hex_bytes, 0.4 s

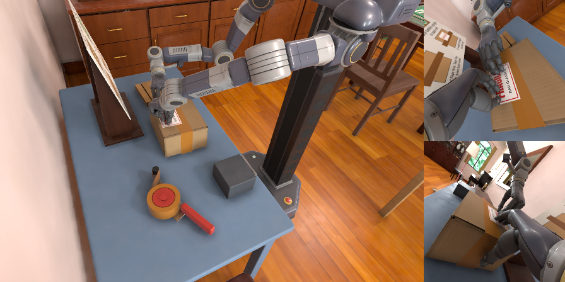R -144 730 895, 12 86 -50, 21 -52 -83, 96, tips 15 -12 123, 21 104 124, 4 108 125, -13 107 122, -28 104 102. L -128 696 769, 0 100 0, 56 0 -83, 11, tips 15 -35 124, 24 -61 125, 7 -61 125, -10 -41 66, -22 -39 59. Base. Camera 825, 5 72 69, 100 -7 0

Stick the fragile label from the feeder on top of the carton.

7DF76B7B08008008001588008008008008008008008008008008008008008008007CE93F7E5800800800DAC8008008008008008007F37F67FC800800800800800800800800800
